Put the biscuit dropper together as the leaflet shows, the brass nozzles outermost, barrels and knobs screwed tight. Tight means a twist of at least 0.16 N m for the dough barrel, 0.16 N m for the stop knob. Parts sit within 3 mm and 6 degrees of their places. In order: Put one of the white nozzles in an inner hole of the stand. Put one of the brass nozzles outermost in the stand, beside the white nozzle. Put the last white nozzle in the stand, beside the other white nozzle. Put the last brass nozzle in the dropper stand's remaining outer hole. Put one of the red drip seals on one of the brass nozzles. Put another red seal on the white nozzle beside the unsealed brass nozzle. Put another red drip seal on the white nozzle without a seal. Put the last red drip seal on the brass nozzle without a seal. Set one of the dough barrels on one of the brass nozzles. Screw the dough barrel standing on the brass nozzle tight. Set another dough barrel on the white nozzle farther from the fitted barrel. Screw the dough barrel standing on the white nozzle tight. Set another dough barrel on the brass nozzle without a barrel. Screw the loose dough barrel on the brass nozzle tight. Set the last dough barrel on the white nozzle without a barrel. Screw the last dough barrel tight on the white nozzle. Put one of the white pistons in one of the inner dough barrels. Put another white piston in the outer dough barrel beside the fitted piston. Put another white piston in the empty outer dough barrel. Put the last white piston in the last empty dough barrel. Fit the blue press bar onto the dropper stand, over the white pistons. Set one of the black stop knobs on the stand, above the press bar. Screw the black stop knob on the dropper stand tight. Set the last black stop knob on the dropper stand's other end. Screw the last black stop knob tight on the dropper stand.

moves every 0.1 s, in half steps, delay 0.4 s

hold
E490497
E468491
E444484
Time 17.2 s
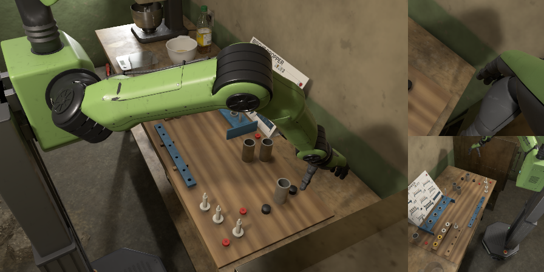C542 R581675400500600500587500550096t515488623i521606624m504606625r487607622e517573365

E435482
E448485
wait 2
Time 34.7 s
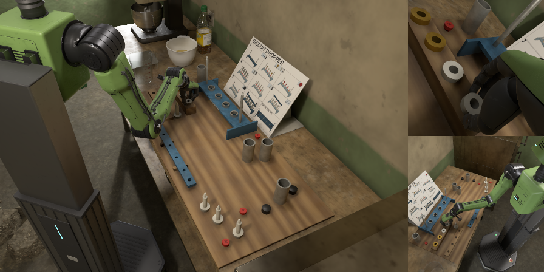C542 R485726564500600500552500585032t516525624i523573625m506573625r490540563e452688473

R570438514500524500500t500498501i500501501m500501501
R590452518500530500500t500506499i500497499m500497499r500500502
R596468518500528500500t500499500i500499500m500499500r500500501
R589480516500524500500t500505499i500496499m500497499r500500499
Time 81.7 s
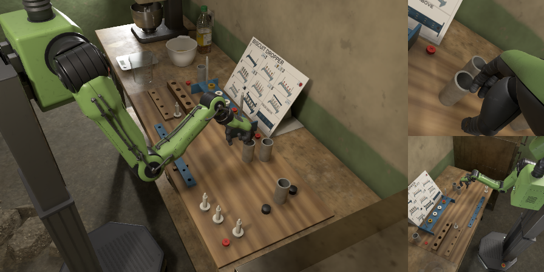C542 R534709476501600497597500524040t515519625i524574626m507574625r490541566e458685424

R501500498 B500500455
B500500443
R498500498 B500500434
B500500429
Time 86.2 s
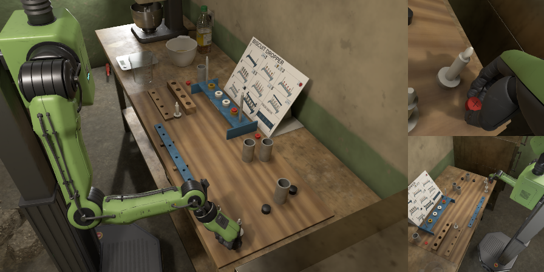C542 R519736388500600500591500459017t515531624i524563626m506564625r490541564e424685384

R497422565498482500500t501510497r500501497
R499438596500468502500t502512497i499493498m500495498
R506466613500460502500r500501498
R513490618500456502500r500501498
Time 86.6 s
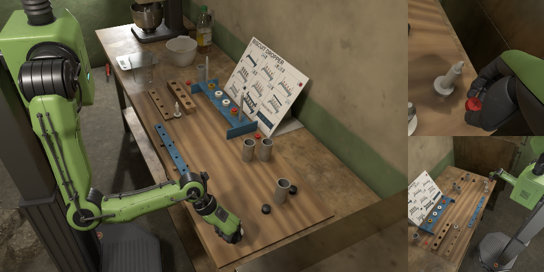C542 R519724391501600499591499458017t515531624i524562625m506563625r490541560e425684383

R521504608502458502500
R529510594502466500500r500501499
R539512572502474500500
R542508554502482500500
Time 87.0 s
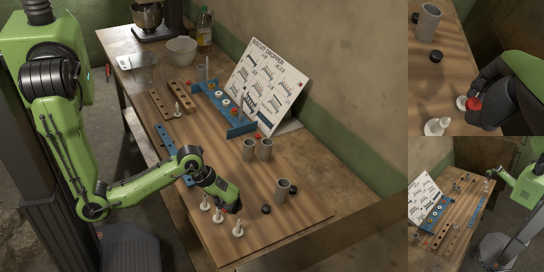C542 R519713408500600499597499477017t515531624i524562625m506563625r490542557e427687393

R528504532
hold
R498500500500500500500
hold
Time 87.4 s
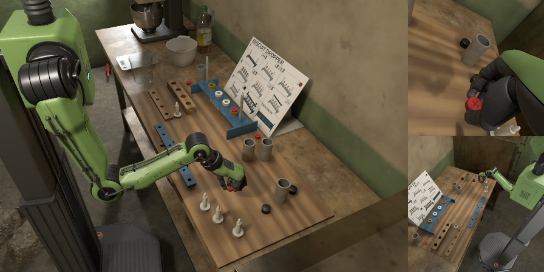C542 R526715429500600499600500504017t515531624i524562625m506563625r490543556e435688412

hold
B500500506
B500500516
B500500529
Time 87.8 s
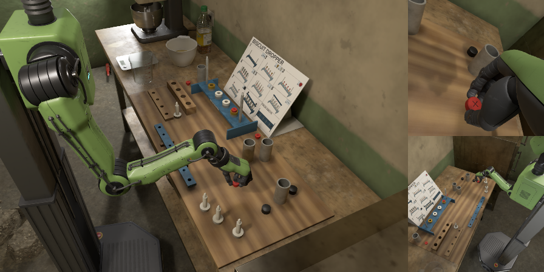C542 R529715431500600500600500507017t515531624i524562625m506563625r490543556e436688413

R501500504 B500500541
R501500504500498500500 B500500552
B500500560
R500500502 B500500567
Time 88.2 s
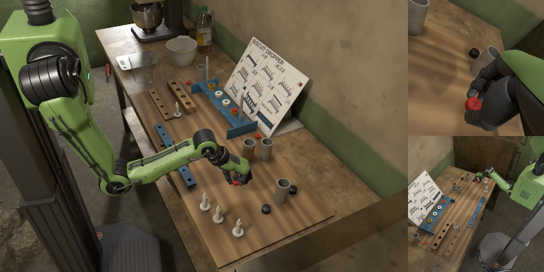C542 R529715435500600500600500509017t515531624i524562625m506563625r490543556e438688415

B500500573
B500500577
B500500578
B500500578
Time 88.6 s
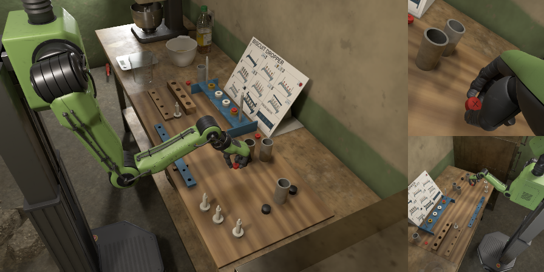C542 R530715459500600500597500526016t515531624i524562625m506563625r490543556e444688425

B500500576
B500500573
B500500567
B500500559
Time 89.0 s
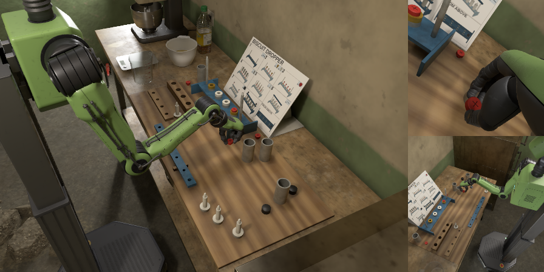C542 R526715487500600500589500545016t515531624i524562625m506563625r490543556e448688435

B500500550
B500500539
B500500528
R501498498 B500500516
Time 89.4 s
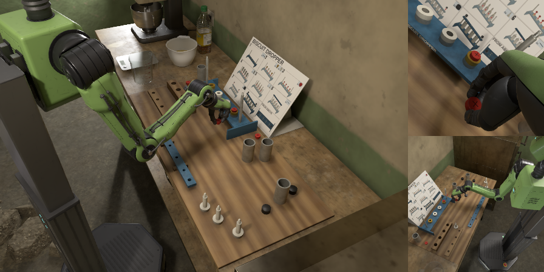C542 R516715517500600500578500563016t515531624i524562625m506563625r490543556e450688449

R502500497
R501500498
hold
hold
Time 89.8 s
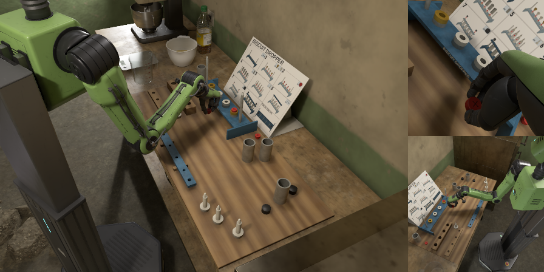C542 R507715532500600500569500572016t515531624i524562625m506563625r490543556e451688457

hold
R508494522500498500500
R515488543500494500500
R524482566500492500500
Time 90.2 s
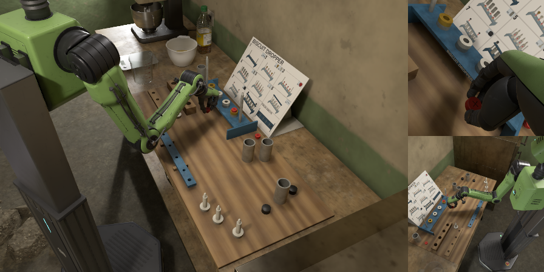C542 R507715533500600500568500573016t515531624i524562625m506563625r490543556e451688457

R527480579501490498500
R531480589501490498500
R532482592501490498500
R531486584501490498500
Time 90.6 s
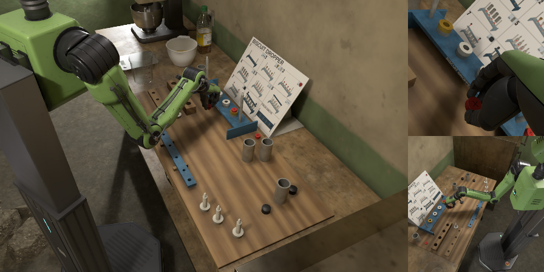C542 R509714539500600500566500575016t515531624i524562625m506563625r490543556e452687462

R526494574501492498500
R519504562503494499500
R516514549503496499500
R510522528
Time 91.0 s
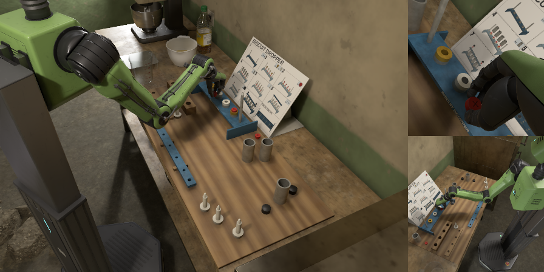C542 R516710558500600500561500580016t515531624i524562625m506563625r490543556e459679478

R505526510
R500518500
hold
hold
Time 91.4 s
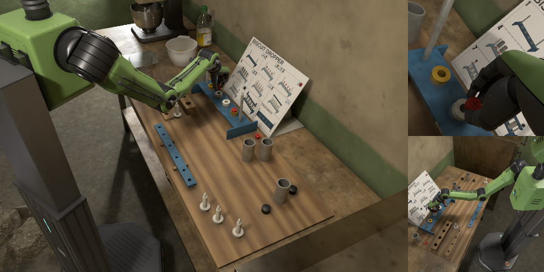C542 R520712571501600501557499582016t515531624i524562625m506563625r490543556e465668490

R500500500
hold
R502504501501500498500
R502506501503502499500
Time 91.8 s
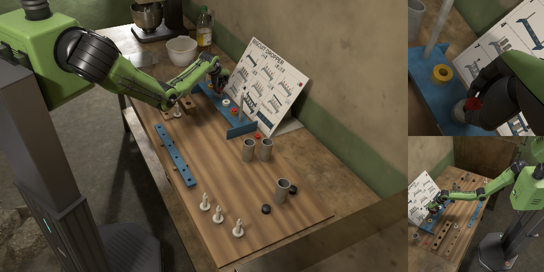C542 R520714571501600501557499582016t515531624i524562625m506563625r490543556e465669490

R501506498503502499500
R501506498
R500508500
R500508500
R500508500
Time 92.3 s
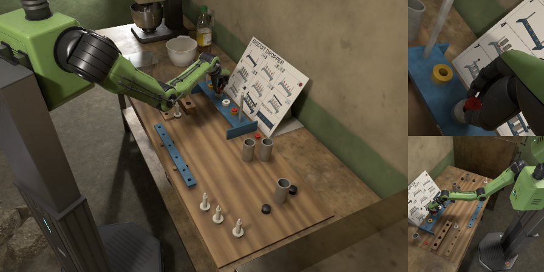C542 R520715571501600502558497581016t515531624i524562625m506563625r490543556e465669489

R500508500
hold
R500500500
hold
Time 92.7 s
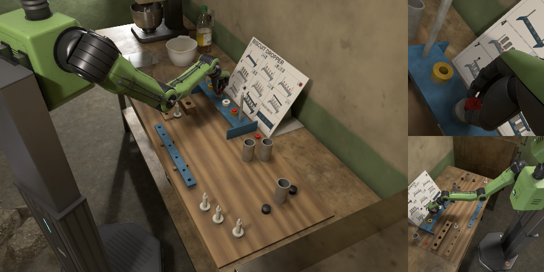C542 R521717571502600503558497581016t515531624i524562625m506563625r490543556e465669489

hold
Rt501506499i499496499m500497499
Rt500501500i500499500m500499500
Rt500499500i500502500m500502500
Rt500498500i500503500m500503500
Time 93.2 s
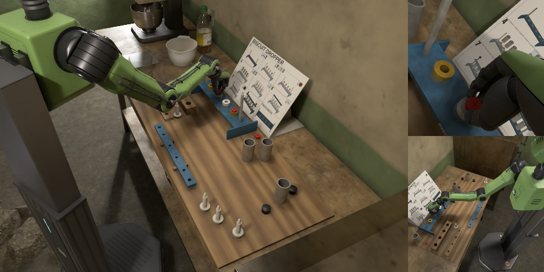C542 R521718571502600503558497581016t515531624i524562625m506563625r490543556e465669489

Rt500497500i500504500m500504500
Rt500494500i500507500m500506500r500499502
Rm500504500r500498506
Ri499503500r500497507
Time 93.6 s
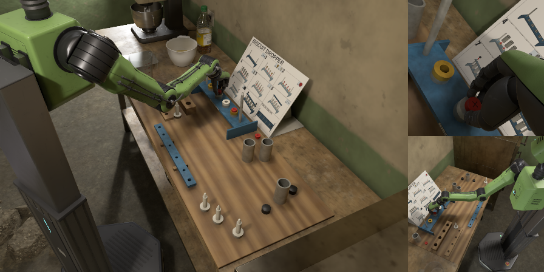C542 R521718571502600503558497581021t515529624i524564626m506565625r490543556e465669489

Rm500501500r500498506
Rr500500504
R500486500r500500503
R500462500
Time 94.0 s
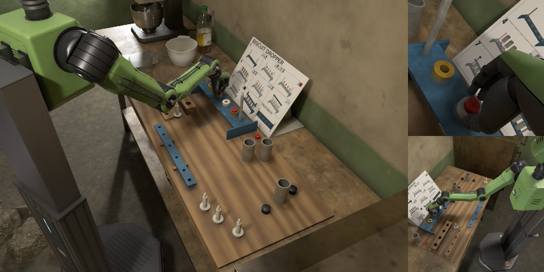C542 R521718571502600503558497581032t515524624i524571626m506570625r490541561e465669489

R502436497500502500500r500500501
R505414492501504503500
R513400480501510503500
R525392464501516503500
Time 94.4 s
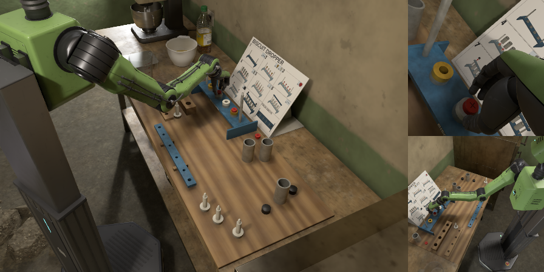C542 R521715571502600503558497581033t515523624i523571626m506571625r490540565e465669489

R539396447502524504500
R549406431502532504500
R558426416501538506500
R566448405502542504500
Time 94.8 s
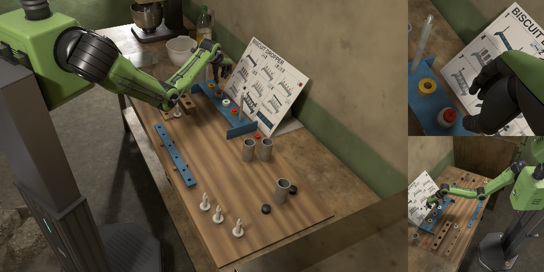C542 R523694567501600503564497577033t515523624i523571626m506571625r490540566e468668489

R570476398501546503500
R573502394502548504500
R572528399503548502500
R566554405503544502500
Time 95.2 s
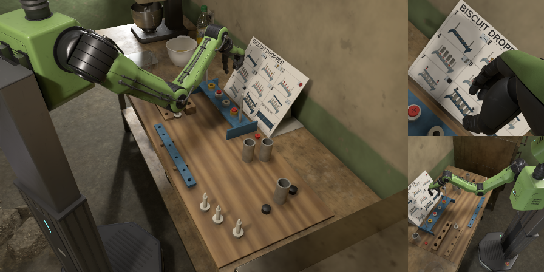C542 R533678552499600505580497560033t515523624i523571626m506571625r490540566e475666484

R558576416503538502500
R548592429504532500500
R538602444504522500500
R527608458504514500500
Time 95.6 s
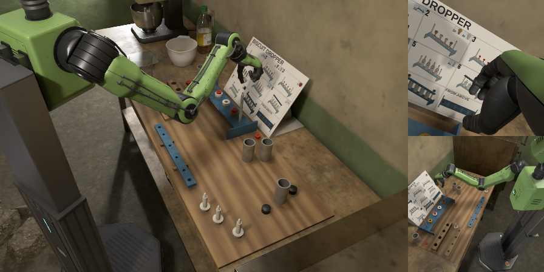C542 R548680531500600508596498529033t515523624i523571626m506571625r490540566e484667470

R518600471504508500500
R512592481
R506580490502500501500
R502570494502498501500
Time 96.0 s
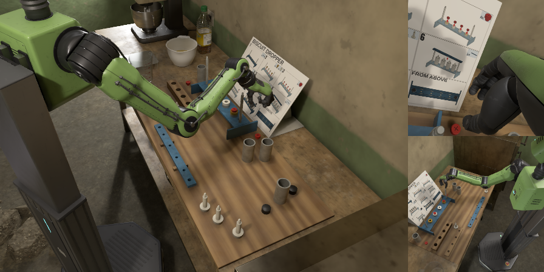C542 R559704517500599511600499507033t515523624i523571626m506571625r490540566e484672456

R500548496503498499500
R499522497
hold
hold
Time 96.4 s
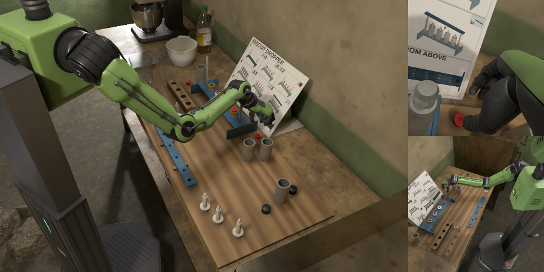C542 R560722514499599513600500506033t515523624i523571626m506571625r490540566e482674454

hold
hold
hold
R502498501
hold
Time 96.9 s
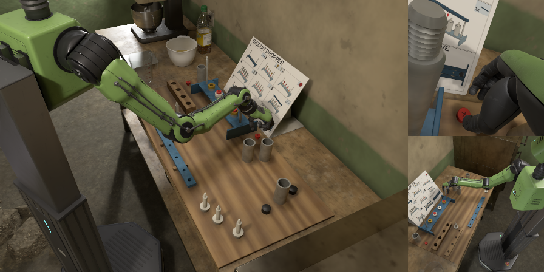C542 R560725514500599514600500507033t515523624i523571626m506571625r490540566e482674454

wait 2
R497516501500498500500
R497532501
R498540499499496502500
R500536500500496500500
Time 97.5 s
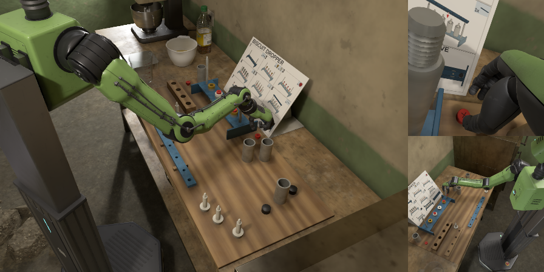C542 R561724514500599514600499507033t515523624i523571626m506571625r490540566e482674454

R500532500500496500500
R498526499
R500514500500498500500
R500504500
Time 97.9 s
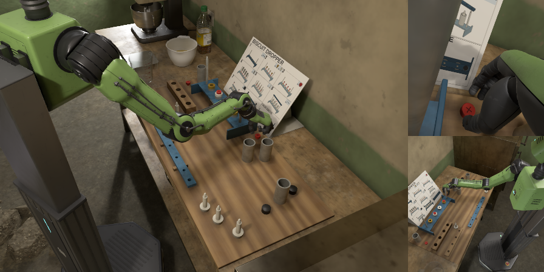C542 R560732514499599514600500509033t515523624i523571626m506571625r490540566e481674456

R500500500
hold
Rt500505500i500495500m500496500
Ri500494500m500490500
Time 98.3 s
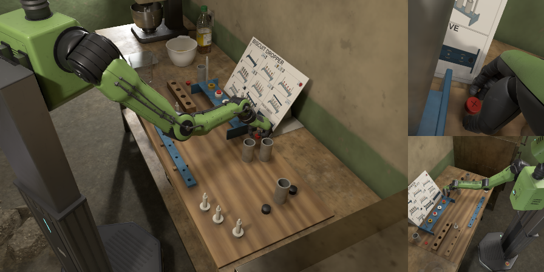C542 R560736514498599514599500511033t515523624i523571626m506571625r490540566e481674457

Rt500505500i500494500m500496500
Rt500505500i500494500m500495500
Rt500504500m500497500
Rt500501499i500498499m500499500
Rt501506498i499497499m500499499r500500499
Rt501511497i499495498m500497498r500500497
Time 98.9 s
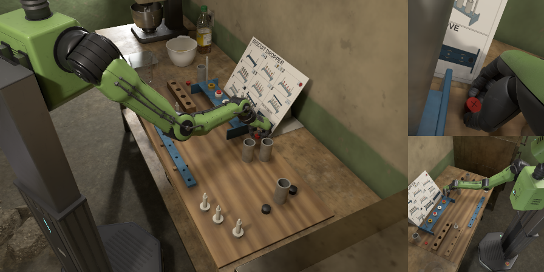C542 R560736514498599514599500511021t515528624i524564626m506564625r490540566e481674457

R498496499t501513497i499494498m500495498
R494478498500502500500i499493498r500500497
R484458495500504500500m500494498r500500497
R469442489500504500500i499493498
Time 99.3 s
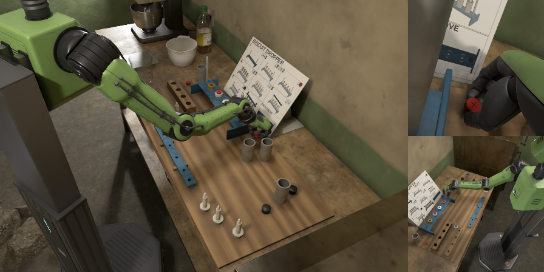C542 R560736514498599514599500511018t515530624i523563626m506563625r490540565e481674457

R452430486498504499500t502512497r500500497
R435420489
R425414495498498499500m499495498r500501497
R417414506498492499500
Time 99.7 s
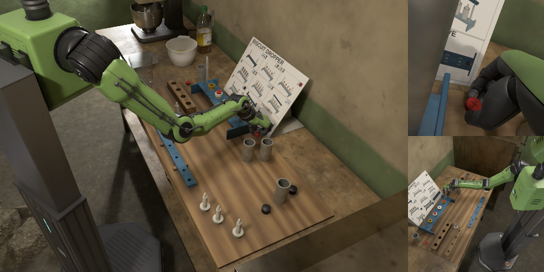C542 R558729513499599514600500509017t515531624i524563625m507563625r490540561e479676452

R414418519499486502500
R412424534499480502500r500501499
R413434546499472502500
R416448567501464503500
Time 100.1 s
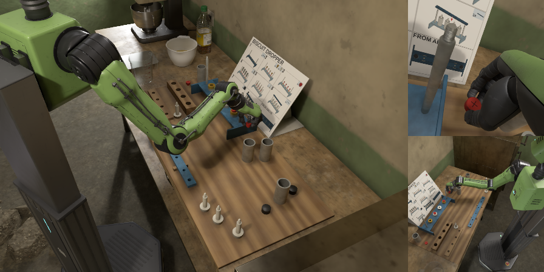C542 R546714511500599513600499508017t515531624i524563625m506562625r490541558e476679445

R424466585501460503500r500501499
R445492600501460503500
R469518608501464503500
R497538600501474503500
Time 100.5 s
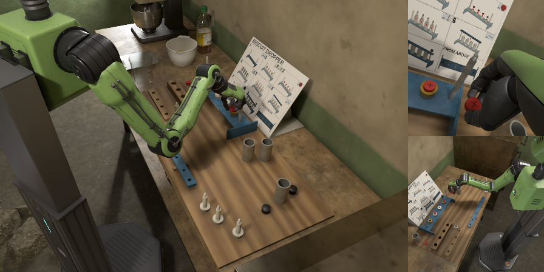C542 R526696518498599513597499526017t515531624i524563625m506562625r490542557e468683450

R520550584502484501500
R535554563501492498500
R540552545
R539544532
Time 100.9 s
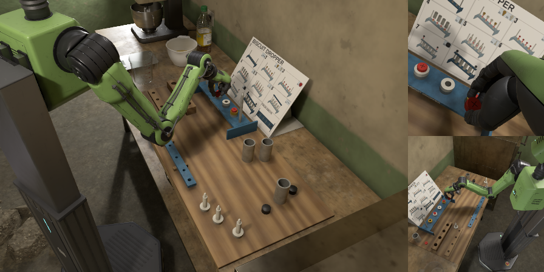C542 R516696538492599512586501551017t515531624i524563625m506562625r490543556e462682467

R534538524
R526534515
R517528506
R509516501
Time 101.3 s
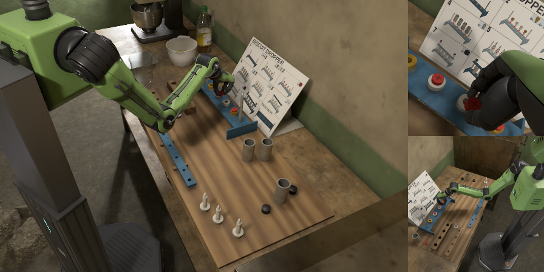C542 R522706550492599511583501556017t515531624i524563625m506562625r490543556e465678473

hold
hold
hold
R501504498501498498500
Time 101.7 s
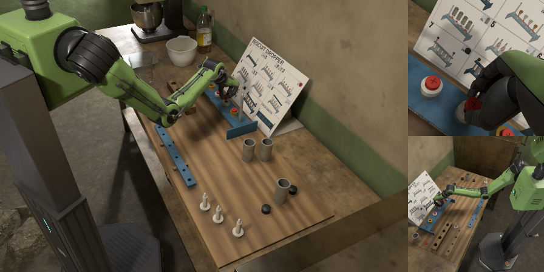C542 R528714554492599511583500556017t515531624i524563625m506562625r490543556e467676476

R500506500500496496500
R500506500
R500506500
R500508500
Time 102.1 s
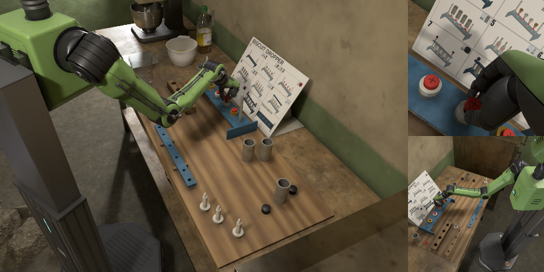C542 R528715554493599512583499556017t515531624i524563625m506562625r490543556e467676476

R500508500
R500508500
R500508500
hold
